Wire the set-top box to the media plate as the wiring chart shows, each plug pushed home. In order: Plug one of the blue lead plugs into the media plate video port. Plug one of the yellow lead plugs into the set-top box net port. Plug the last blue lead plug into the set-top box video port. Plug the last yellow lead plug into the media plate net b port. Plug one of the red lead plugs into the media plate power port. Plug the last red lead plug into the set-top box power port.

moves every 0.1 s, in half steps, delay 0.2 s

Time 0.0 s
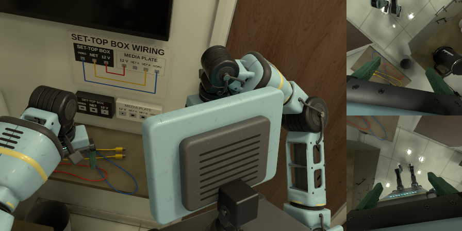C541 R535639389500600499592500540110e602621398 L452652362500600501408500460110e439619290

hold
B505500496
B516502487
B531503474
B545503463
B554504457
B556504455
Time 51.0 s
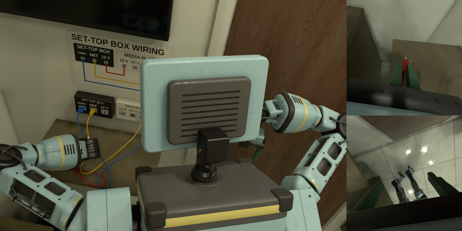C541 R580694422500600499597500476110e656651422 L414729441432565535547501588011e402663371

L566454541501560497500
L568460542499560498500
L573468542500560500500e495498483
L577476542502560499500
L582482543501562497500
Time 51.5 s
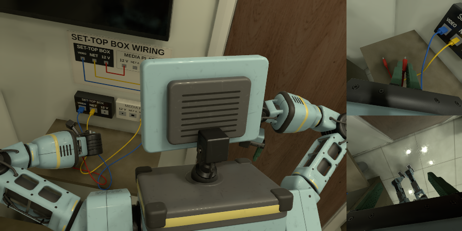C541 R580694422500600499597500476110e656651421 L433717452462565566587501549011e401659364

L587486545501562497500
L591490550501560497500e513486527
L594494557499554498500e521482548
L588498564499544498500
L566506568499526498500
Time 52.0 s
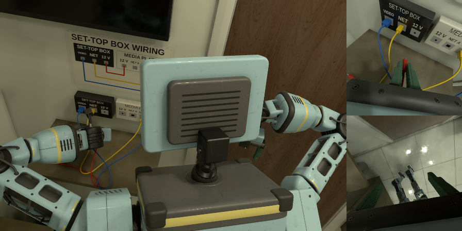C541 R579694422500600500597500476110e656651422 L457713465503565576600500496011e404656369

L540512568
L521510558502502499500
L510506546
L503502525
hold
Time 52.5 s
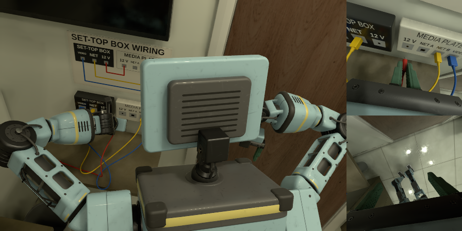C541 R580694423500600499597500476110e656651422 L468715480513564576599500484011e413652385

L500500500
hold
hold
L500500506
L502500510
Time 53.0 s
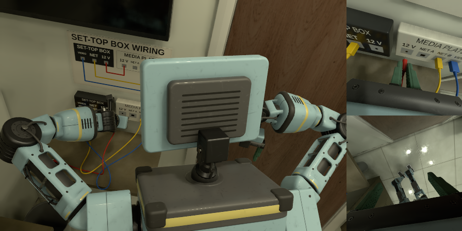C541 R580694422500600499597500476110e656651421 L468715482512564576599500484011e414652386

L502500510498498501500
L502500510
L501500513500500500500e503504507
L503500512e503506507
L500500511
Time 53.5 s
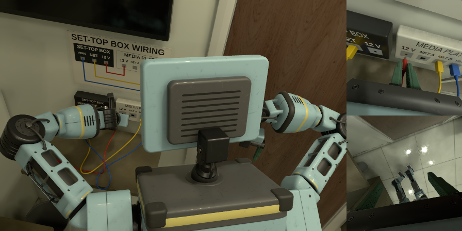C541 R580694422500600499597500476110e656651421 L468715485512565575599500485011e416652388

L502500510
L503500512
L501500514
L502502516
L501502519
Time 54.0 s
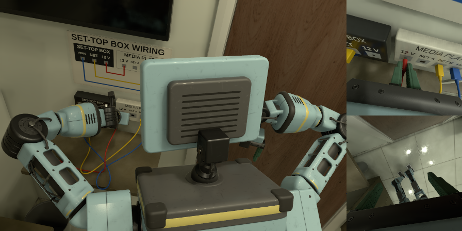C541 R579694422500600500597500476110e656651421 L469715487512565575599499485011e417652390

L502502521
hold
hold
hold
L500502506500500500500
L498502501500500500514
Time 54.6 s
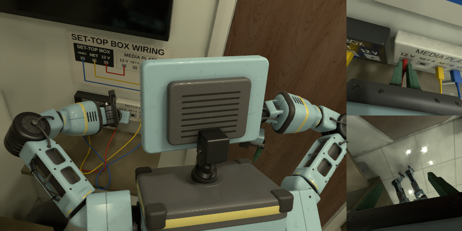C541 R579694422500600500597500476110e656651422 L469715488512565575599499485011e418651391

L500502500500500500500
hold
hold
L499498496
L496486478
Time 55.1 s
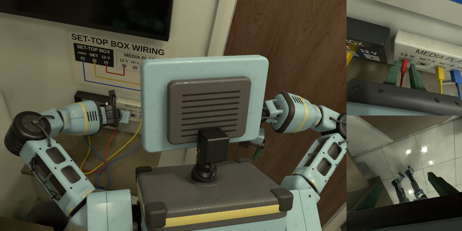C541 R580694422500600499597500476110e656651422 L469715488512566575599499485025e418651391

L489472455500498500500
L466466436500484500500e464492441
L443470426500468500500e458500433
L424482429500456500500e465504439
L416494435498448501505e474506452
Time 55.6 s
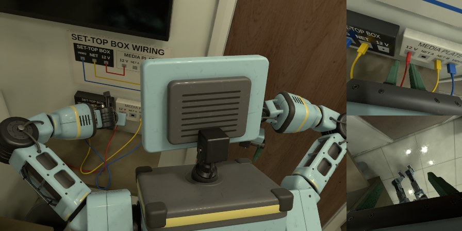C541 R580694422500600499597500476110e656651421 L462708475503565576600499497025e411649379

L415506443498444501500
L417516449499442503500
L419522453501442502497
L419528455501442502500
L421536452499440503500e497514510
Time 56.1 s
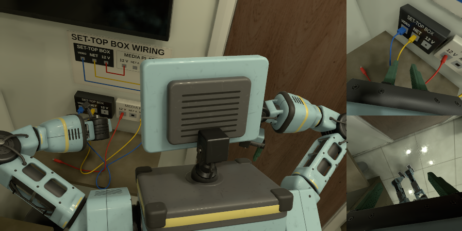C541 R580694422500600499597500476110e656651421 L439710460466565568589499546028e406651370

L423542453499442503500e497520514
L430558455499444503500
L442572458499448503500
L461576468500460500500
L477570479500474500500
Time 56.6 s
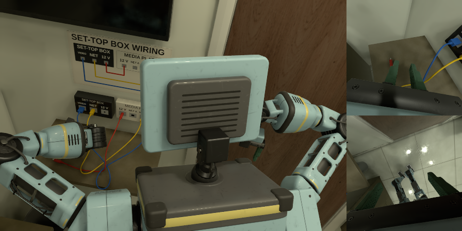C541 R579694422500600499597500476110e656651421 L420724448436565541554500584027e406656375

L486560486
L492546490500496500500
L495526493
hold
hold
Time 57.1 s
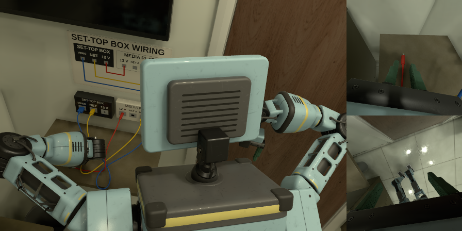C541 R579694422500600499597500476110e656651422 L416738444431565533544500590027e407662380

hold
L480510510501494502497e496512501
L461522520501490502500
L460534518498490501500
L471538514500492500500
L483534507
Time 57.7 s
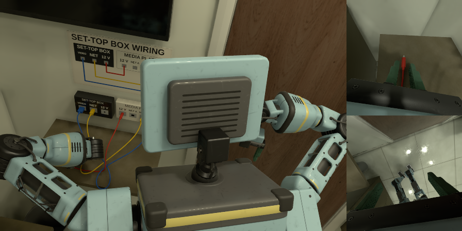C541 R579694422500600499597500476110e656651421 L411741447429564530539500592024e407665382

L494528502
L500516500
hold
hold
L500504500498500501476
